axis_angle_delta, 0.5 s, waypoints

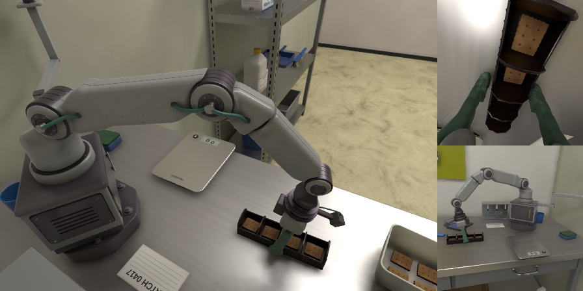R 407 -266 26, -11 15 -98, -79 -61 0, 66. Camera 146 -522 594, 30 71 -64, 91 -42 -4

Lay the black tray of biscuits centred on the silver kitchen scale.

position: 0.0 0.1 1.9; rotation: -0.42 -0.41 0.81 0.7; gripper: 5.5
